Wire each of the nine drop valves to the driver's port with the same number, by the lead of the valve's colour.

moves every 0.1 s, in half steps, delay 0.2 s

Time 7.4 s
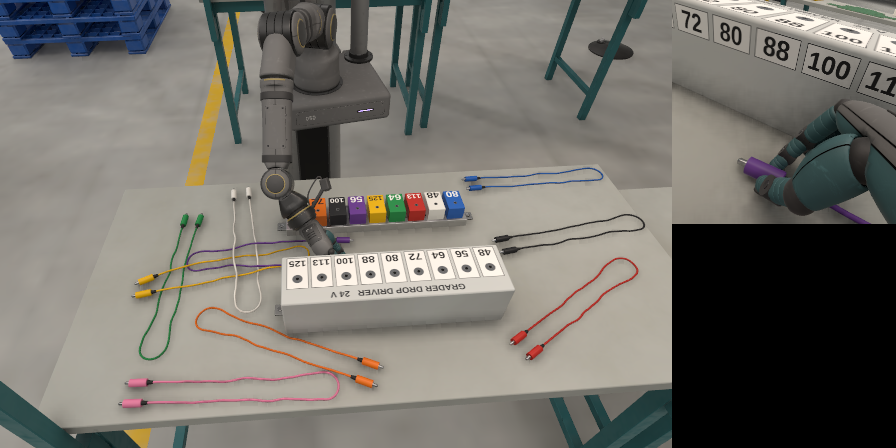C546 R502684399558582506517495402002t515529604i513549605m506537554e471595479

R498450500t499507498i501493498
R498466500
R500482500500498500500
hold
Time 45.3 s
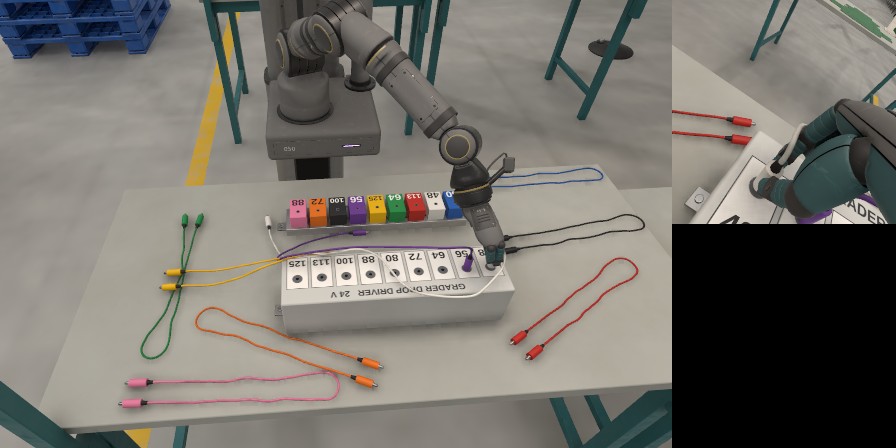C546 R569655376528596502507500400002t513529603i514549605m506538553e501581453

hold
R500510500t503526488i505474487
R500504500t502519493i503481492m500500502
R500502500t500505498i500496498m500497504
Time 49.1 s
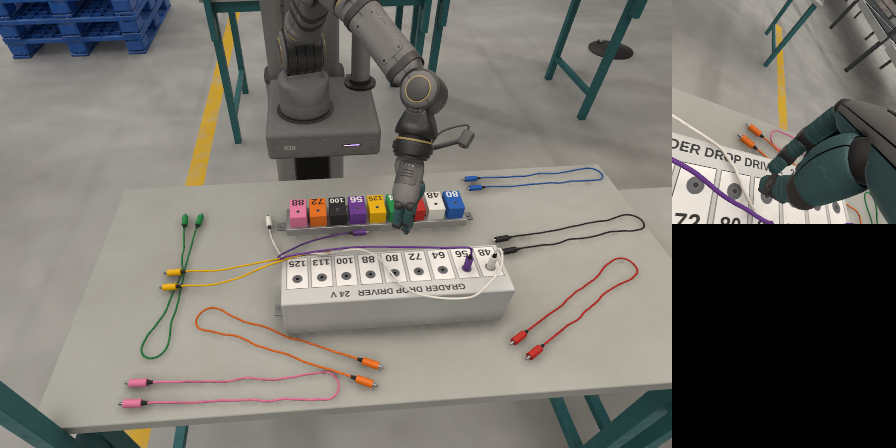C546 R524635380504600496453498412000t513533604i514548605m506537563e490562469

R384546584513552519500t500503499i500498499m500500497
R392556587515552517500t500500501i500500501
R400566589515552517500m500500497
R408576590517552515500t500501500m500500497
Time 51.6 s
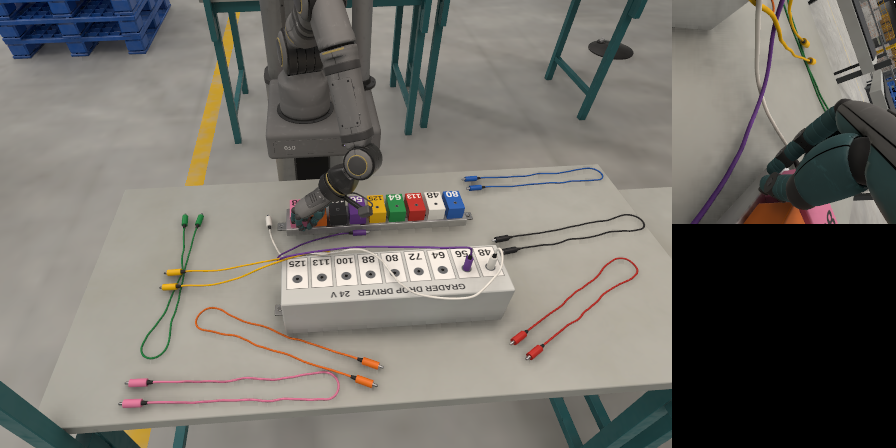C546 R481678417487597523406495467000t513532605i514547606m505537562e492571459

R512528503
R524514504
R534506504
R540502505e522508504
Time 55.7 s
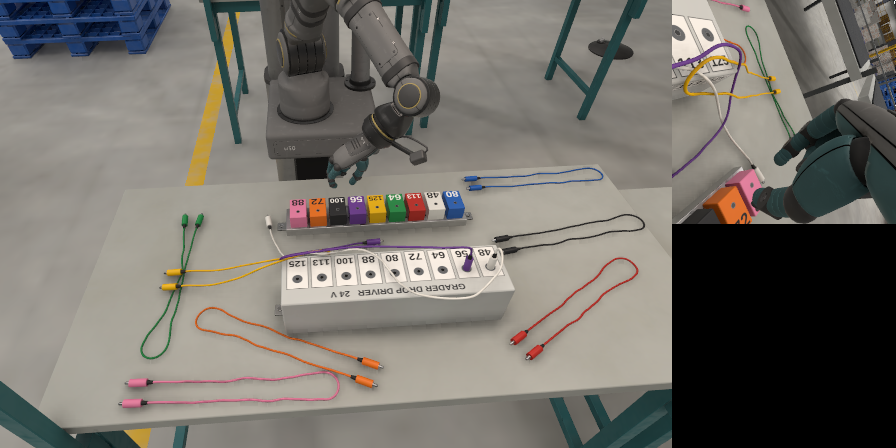C546 R502637411487597522406495467014t512521605i513558605m506537562e491561471

hold
hold
hold
B500503500
B500511500
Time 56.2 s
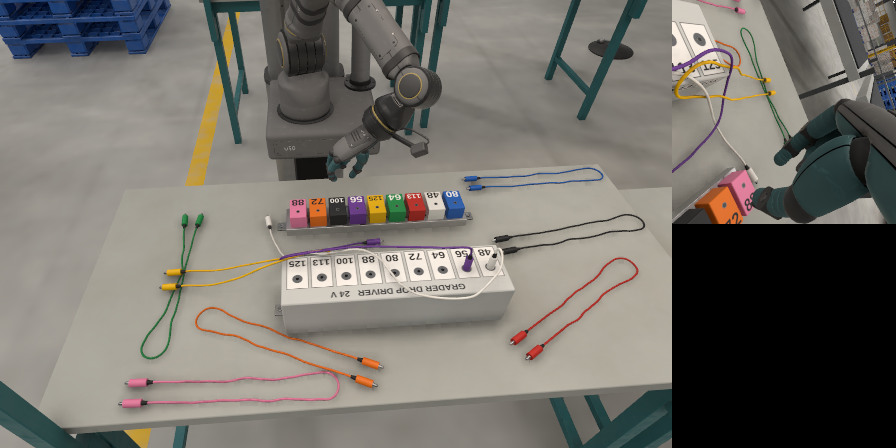C546 R502635411487597522406495467014t512521605i513558605m506537562e491561472

B500523500
R504500498 B500535500
B500546500
B500556500
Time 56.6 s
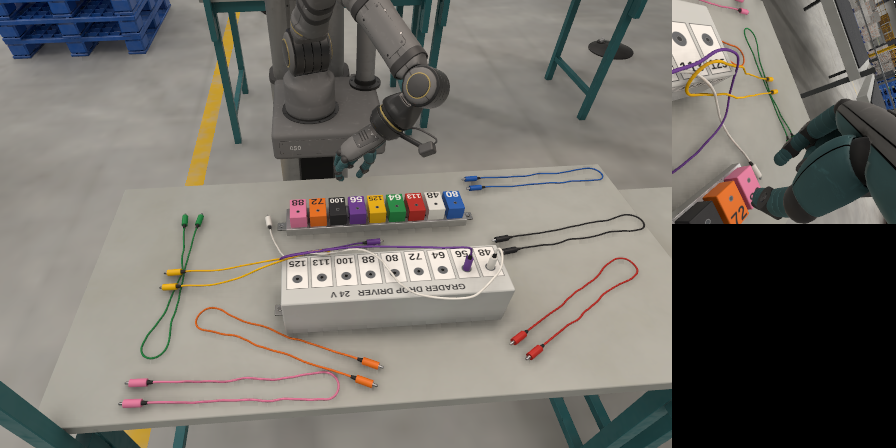C546 R509635411487597523406495467014t512521605i513558605m506537562e499561472

B500563500
B501567500
B501569500
B500569500
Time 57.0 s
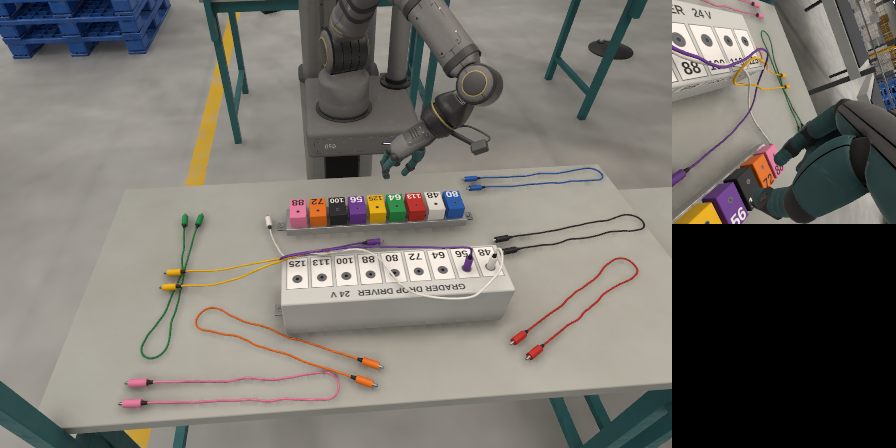C546 R535635413487597522406495467014t512521605i513558605m506537562e524561474

B500566500
B500561500
B501554500
B500545500
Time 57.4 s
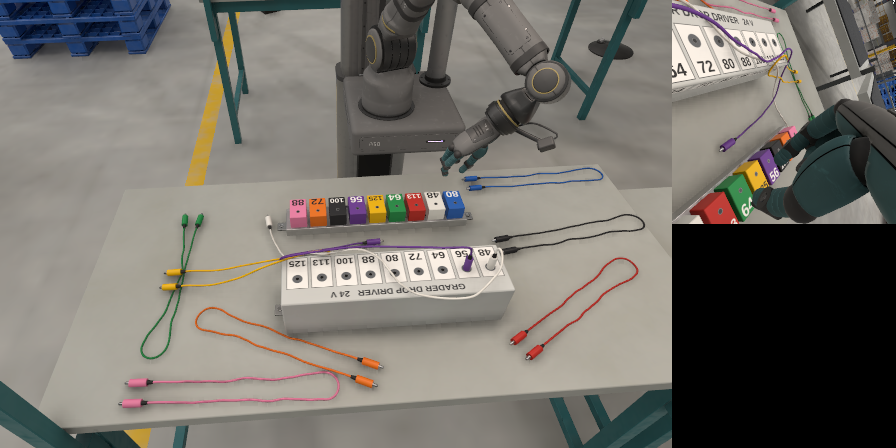C546 R559635414487597522406495467014t512521605i513558605m506537562e545561475

B500534500
B500522500
hold
hold
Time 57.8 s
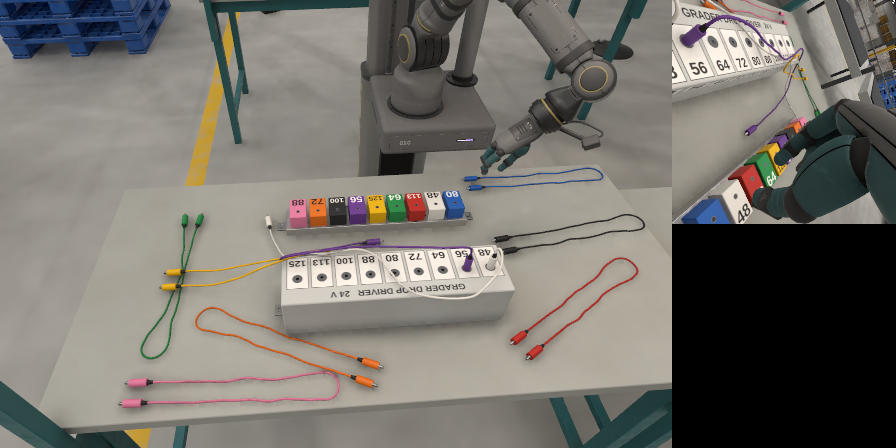C546 R577635416487597522406495467014t512521605i513558605m506537562e566561476

hold
hold
hold
hold
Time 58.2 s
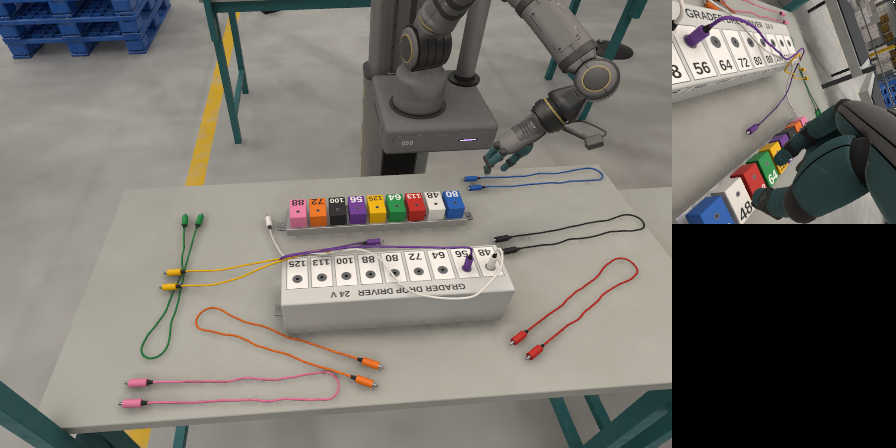C546 R577635415487597522406495467014t512521605i513558605m506537562e566561476

hold
R491502487498510500500
R482506473498520498500
R469512454496532498500
R462516441494540498500
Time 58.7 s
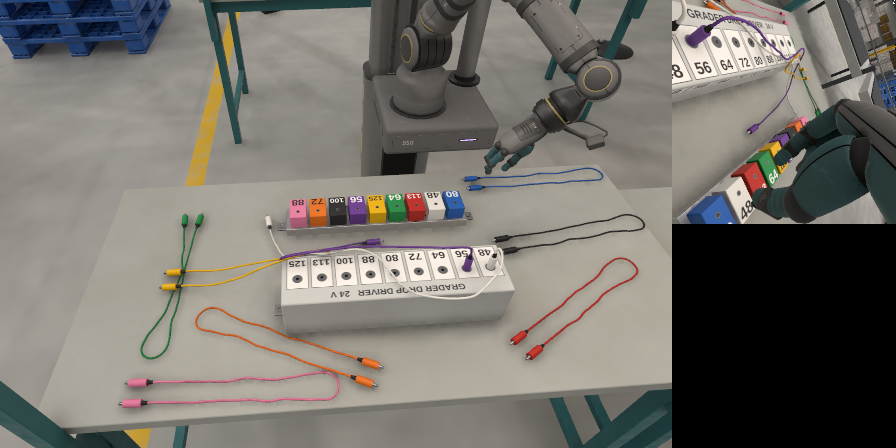C546 R577635415487597522405495469014t512521605i513558605m506537562e566562475

R456518435492546497500
R453520433492550499500
R448522434490552499500
R442524442490552499500
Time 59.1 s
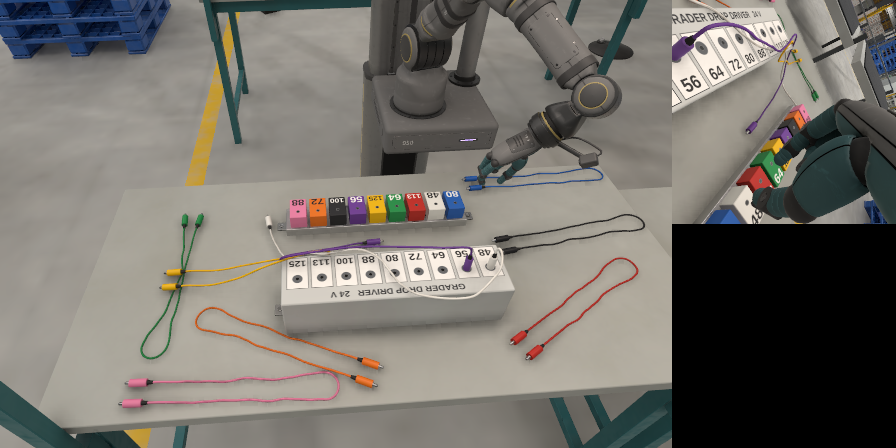C546 R572637407492597522401495487014t512521605i513558605m506537562e566566469

R435526449490552499500
R431530461492550501500
R426532469492550501500
R425534479492550501500
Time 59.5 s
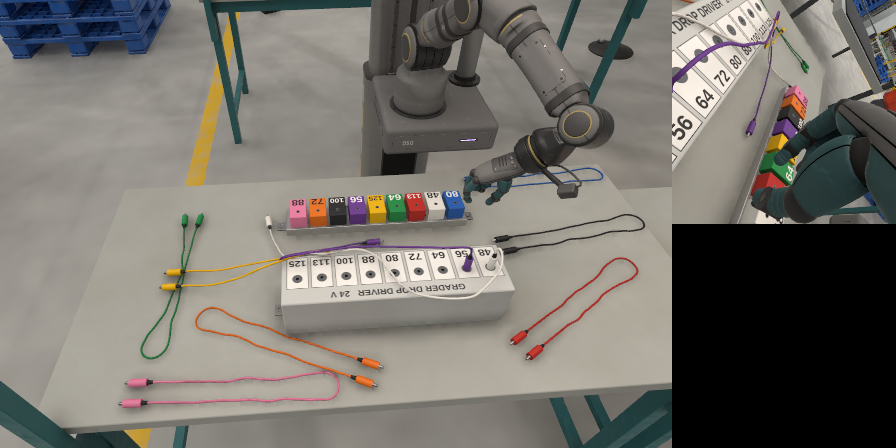C546 R563641397499598518402496518014t512521605i513558605m506537562e565577458

R423534487492550503500
R422534495492552503500
R422536501492552503500
R421536507492552503500
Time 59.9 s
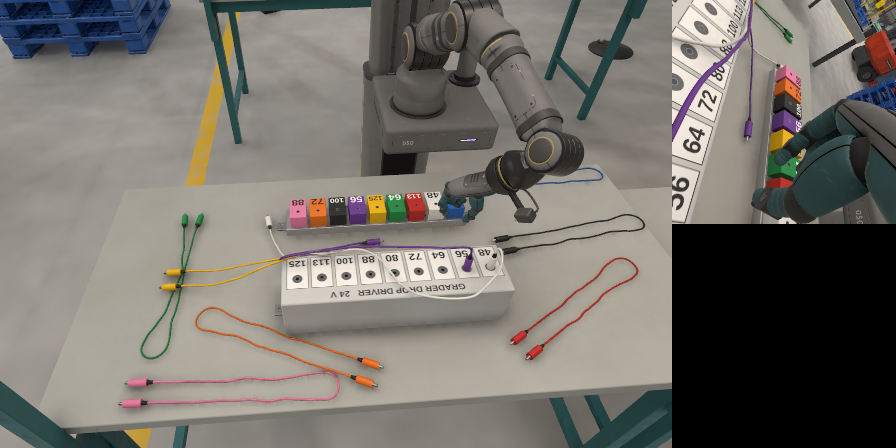C546 R552647394502599514410496544014t512521605i513558605m506537562e560584453

R423534513494550504500e445520488
R424534521494550506500e442514492
R428532529494550506500e440504500
R431532539494552506500e440496504
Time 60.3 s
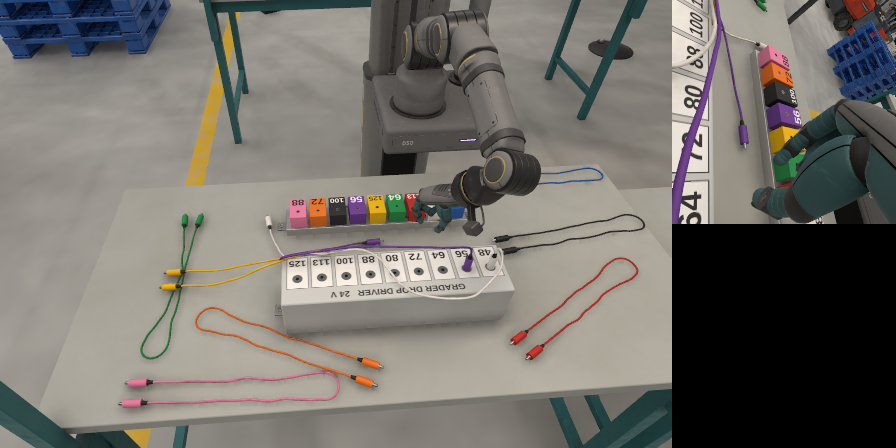C546 R540652394503600509426497567014t512521605i513558605m506537562e552587450

R438528550494552506500e443482514
R446526558496552506500e440478520
R451524565495552508500e442472524
R457524569497552508500e442474528
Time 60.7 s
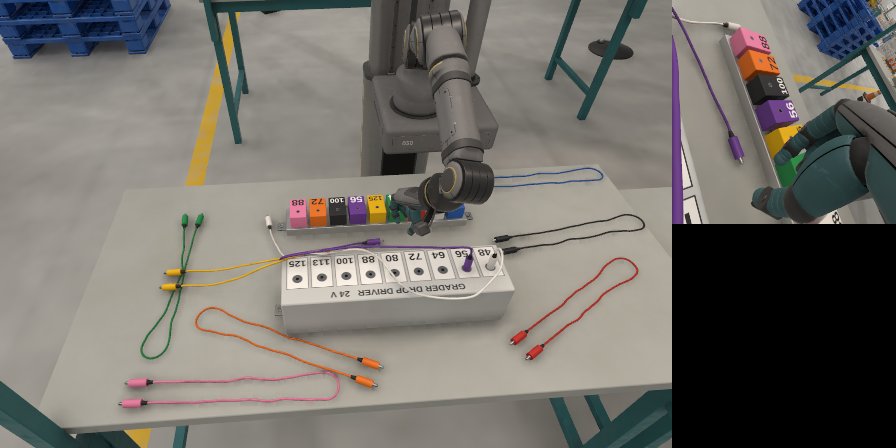C546 R530657399502600505444497583014t512521605i513558605m506537562e546586451

R463530568497550508500e444480526
R467540564497548508500e444490524
R475548548498538506500e449504516
R482550535500526504500e455514509
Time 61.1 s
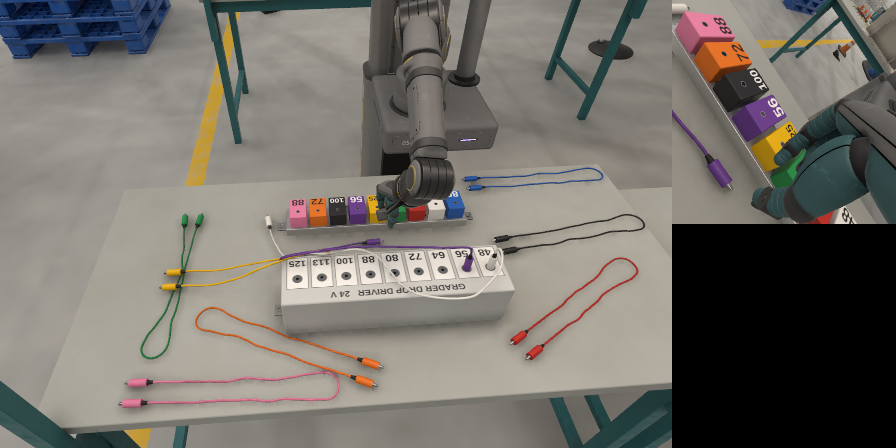C546 R523662410499600502472497596014t512521605i513558605m506537562e535582456

R491538519500514502500e470516502
R495522510500506500500
hold
hold
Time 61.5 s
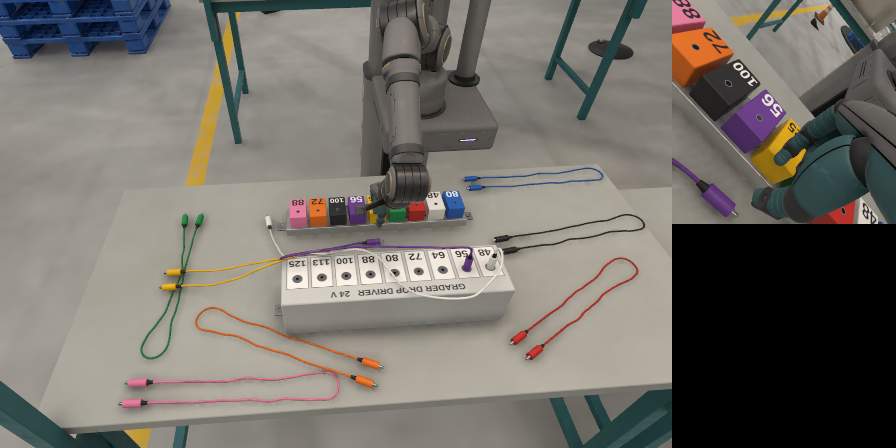C546 R520668416497600502486497599014t512521605i513558605m506537562e530583457

R500500500
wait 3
R496518494500502498500t500502500i500498500
R491538489500502496500t501507498i501496499
R489556483502504494500t500503500i500499500e479556483
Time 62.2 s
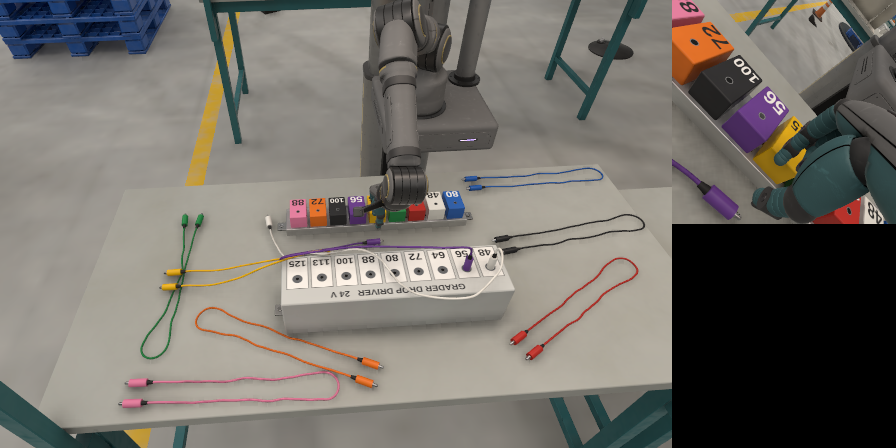C546 R520669416497600502486498599014t512521605i513558605m506537562e529584457

R487562483502504494500t500503500i500498500e477564480
R487558483t501507498i501493498m500500498
R489552485500502496500t500499500i500499500m499500500
R493542489t500502500i500498500
